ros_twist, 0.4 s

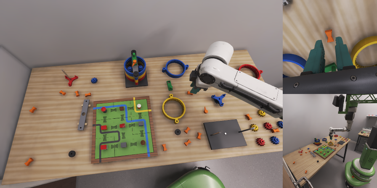R 632 -200 62, 0 0 -100, -76 65 0, 24. Base. Head -30 65. Camera 495 165 645, 37 -21 -91, -50 -87 0

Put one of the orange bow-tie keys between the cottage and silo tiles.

twist: {linear: {x: 0.003, y: 0.001, z: -0.039}, angular: {x: 0.00, y: 0.00, z: 0.00}}
gripper: {position: 0.024}
cmd_vel: {linear: {x: 0.000, y: 0.000}, angular: {z: 0.000}}
head: {pan: 0.00, tilt: 0.00}
